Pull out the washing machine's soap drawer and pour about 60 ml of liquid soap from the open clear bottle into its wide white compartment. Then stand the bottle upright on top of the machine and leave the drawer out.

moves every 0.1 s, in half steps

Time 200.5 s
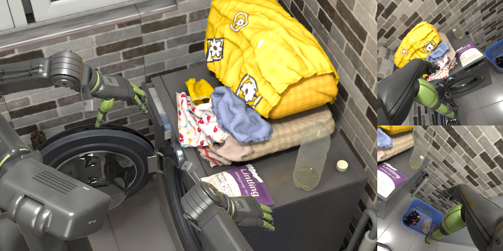C550 R526800426500600501591500541096t515488623i521606624m504606625r487607622l472604602e533748344 L457786493500600499409499459096t515512623i521394624m504394625r487393622l472396602e366767495

R499498496 L499498496
L500504506
L500516523501500502500
R499498498 L501530541499502504500
L502542558498502507500
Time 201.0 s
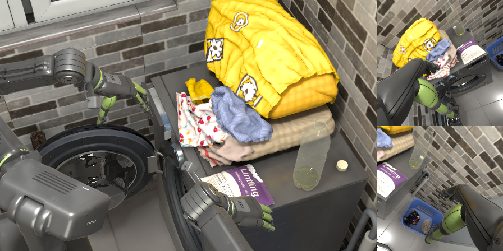C550 R526800426500600501591500541096t515488623i521606624m504606625r487607622l472604602e533748344 L457791499497600498408497460096t515512623i521394624m504394625r487393622l472396602e365767494

L502554574498502507500
L501560585498502507500
L502564589498502509500
L502566589498502509500
L502566587500502508500
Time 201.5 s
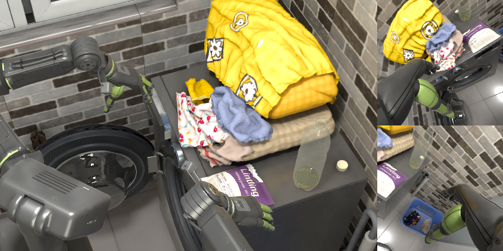C550 R526800426500600501591500541096t515488623i521606624m504606625r487607622l472604602e533748344 L458808523490599495408489462096t515512623i521394624m504394625r487393622l472396602e368767496

L502564587500502506500
L504564586498502507500
L504566586498502509500
L504568586498502509500
L503570584498502507500
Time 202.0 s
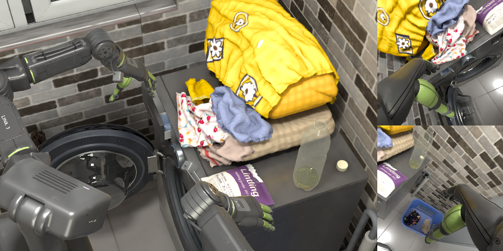C550 R527800426500600501591500541096t515488623i521606624m504606625r487607622l472604602e533748344 L459827547482598492408481465096t515512623i521394624m504394625r487393622l472396602e378773505

L502570580500502506500
L502574579500502506500
L503574570499502504500
L504576559499502504500
L502570545
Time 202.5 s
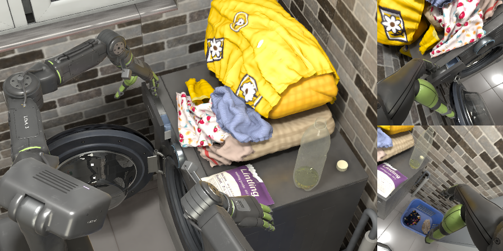C550 R526800426500600501591500541096t515488623i521606624m504606625r487607622l472604602e533748344 L460848567477597491409475467096t515512623i521394624m504394625r487393622l472396602e394785511

L502562530
L501548518
L501536510
L502520506
hold
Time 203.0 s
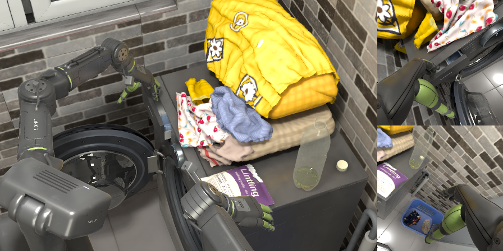C550 R526800426500600501591500541096t515488623i521606624m504606625r487607622l472604602e533747344 L460858571477597491409476467096t515512623i521394624m504394625r487393622l472396602e401791513

L499498498
hold
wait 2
L499494496
L498492494
hold
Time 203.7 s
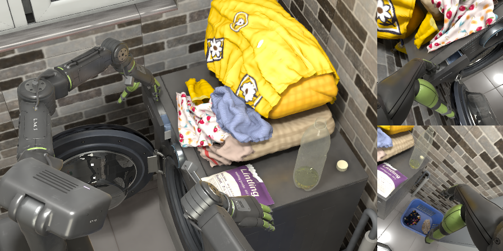C550 R527800426500600501591500541096t515488623i521606624m504606625r487607622l472604602e533747344 L460858571477597492409476467096t515512623i521394624m504394625r487393622l472396602e401791512

hold
hold
L504502499
L507508502
L507516502
L504520499
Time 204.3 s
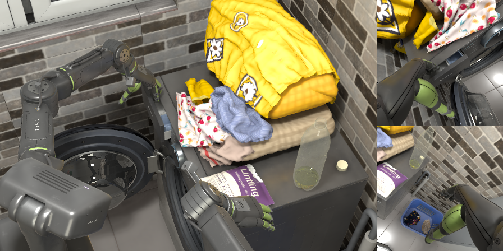C550 R526800426500600501591500541096t515488623i521606624m504606625r487607622l472604602e533747344 L461860572477597492409476467096t515512623i521394624m504394625r487393622l472396602e403793513

L501522498
L499520496
L496516495
L492514494
L485514492m500497500
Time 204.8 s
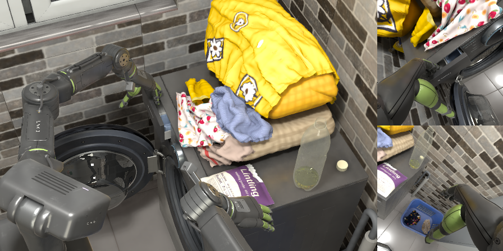C550 R526800426500600501591500541096t515488623i521606624m504606625r487607622l472604602e533748344 L461864572479598493408478466096t515512623i521394624m504394625r487393622l472396602e402794512

L474512489
L460510482
L448498479
L437492474i500502501m500501500
L432492472
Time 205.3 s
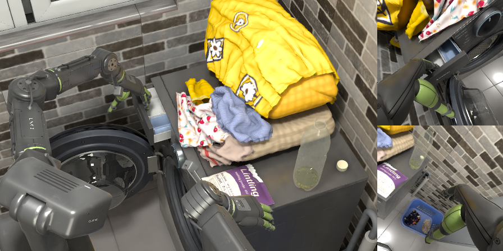C550 R527800427500600501591500541096t515488623i521606624m504606625r487607622l472604602e533747344 L450866568478597492409476467096t515512623i521393624m504392625r487393622l472396602e393788511

L432494472i500503501
L437496474500500500500m500501500
L444496479
L453496480500502500500
L462496484
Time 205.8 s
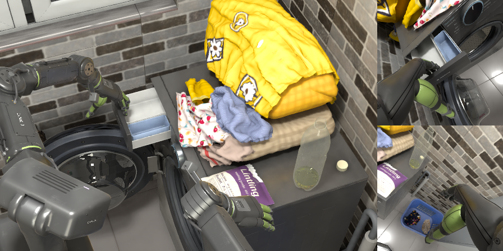C550 R527800426500600501591500541096t515488623i521606624m504606625r487607622l472604602e533748344 L434866562477597492409476467096t515512623i521394624m504393625r487393622l472396602e384775507

L474496489
L486498494e493500496
L495498495e496508499
hold
hold
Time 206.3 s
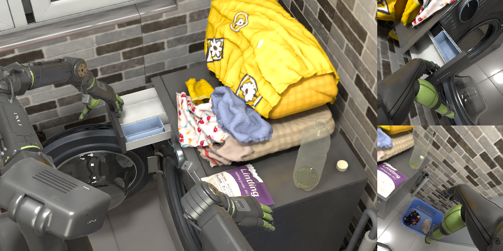C550 R526800426500600501591500541096t515488623i521606624m504606625r487607622l472604602e533747344 L430866561477597492409476467096t515512623i521394624m504393625r487393622l472396602e381774506

L502478499
L508458498i499502500
L519440493500496494500i500501500
L531432485501494487500i500499500
L544434473498490478500i500498500
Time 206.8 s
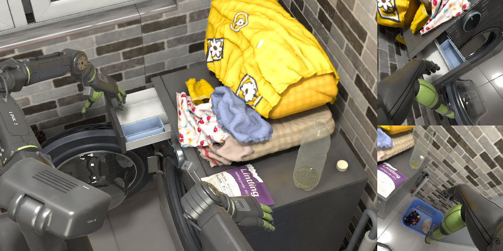C550 R526800426500600501591500541096t515488623i521606624m504606625r487607622l472604602e533748344 L435855560482598491409480465096t515512623i521395624m504394625r487393622l472396602e379770504

L556446461498486470500i500499500
L558458456497484468500
L558464456497484468500
L556468457496484466500
L556470455496484466500
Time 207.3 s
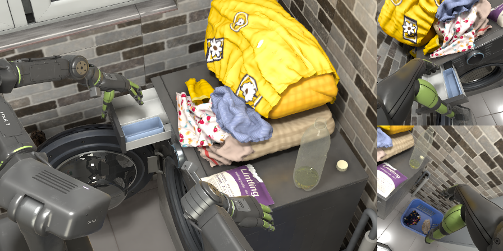C550 R527800426500600501591500541096t515488623i521606624m504606625r487607622l472604602e533748344 L451844549512599488412505452096t515512623i521394624m504394625r487393622l472396602e373764500

L557474451497484468500
L556474449495482468500
L557476446493482469500
L559478444493482469500
L562478439491482469500
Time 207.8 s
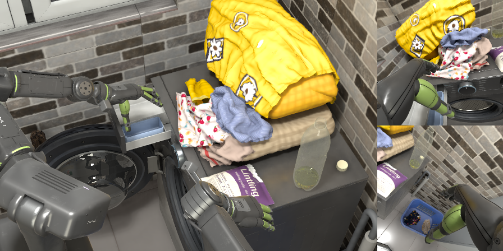C550 R526800426500600501591500541096t515488623i521606624m504606625r487607622l472604602e533748344 L468837536543590488426527438096t515512623i521394624m504394625r487393622l472396602e370764498

L561478437489482470500
L561480435489480470500
L560480433488480472500
L560482433486480473500
L560482433486480473500
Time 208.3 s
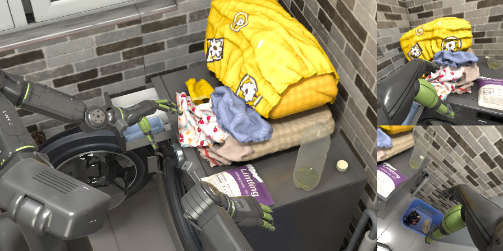C550 R527800426500600501591500541096t515488623i521606624m504606625r487607622l472604602e533748344 L485832519566574489448535422096t515512623i521394624m504394625r487393622l472396602e376766502

L559484431485480471500
L557486430484480473500
L557486430484480473500
L557486430484480473500
L560488433484480473500
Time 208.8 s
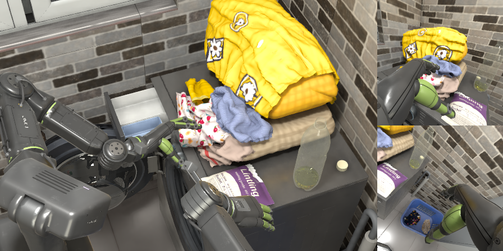C550 R526800426500600501591500541096t515488623i521606624m504606625r487607622l472604602e533747344 L501828501584554494472532410096t515512623i521394624m504394625r487393622l472396602e390785510

L562488434484480473500
L564490438484478473500
L567492442482478474500e612604485
L570496447484480473500e615592472
L576498451484480473500e613588458
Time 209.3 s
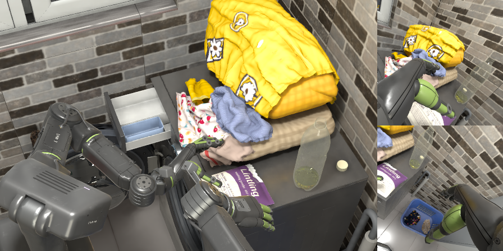C550 R527800426500600501591500541096t515488623i521606624m504606625r487607622l472604602e533748344 L520825485595532504497521402096t515512623i521394624m504394625r487393622l472396602e418813508

L585502463484480473500e609578444
L593506476487480475500e603564439
L596512495489480476500e593546440
L596520514490482478500e580530446
L589520529493486481500e568516454
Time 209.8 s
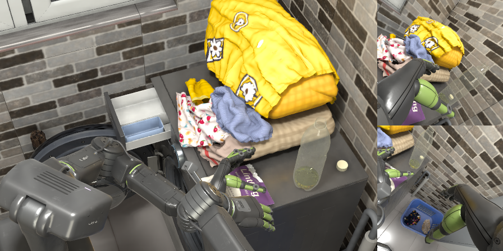C550 R527800426500600501591500541096t515488623i521606624m504606625r487607622l472604602e533747345 L545827483597511520519507402096t515512623i521394624m504394625r487393622l472396602e444828493

L580522533496488485500e559508460
L567518531496490487500
L553514526495492491500
L539510520496494495500
L529506515498496494500
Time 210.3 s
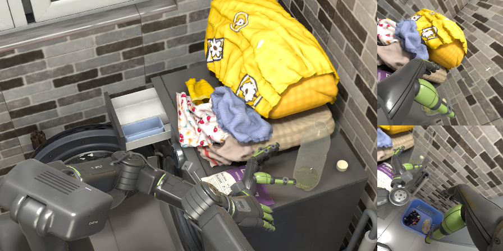C550 R527800426500600501591500541096t515488623i521606624m504606625r487607622l472604602e533747345 L563831490596501528528501404096t515512623i521394624m504394625r487393622l472396602e457830483

L514504506
L502500501
hold
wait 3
L498498501
hold
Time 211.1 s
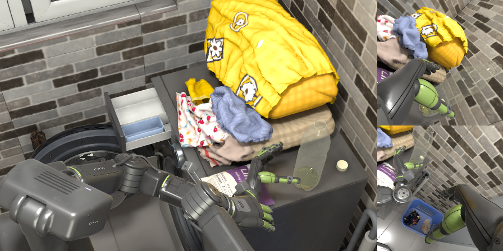C550 R527800426500600501591500541096t515488623i521606624m504606625r487607622l472604602e533747345 L565832492596500529529500404096t515512623i521394624m504394625r487393622l472396602e458830482

hold
L498498499
hold
L499498498
L508500500
L518502503
L531504508
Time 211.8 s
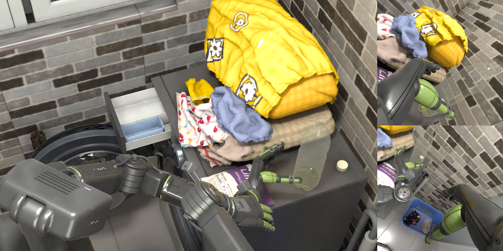C550 R527800426500600501591500541096t515488623i521606624m504606625r487607622l472604602e533747345 L567833492596500529529500404096t515512623i521394624m504394625r487393622l472396602e459830481

L541506511
L543506513e539482476
L543504513e539480476
L538502510
L529504506
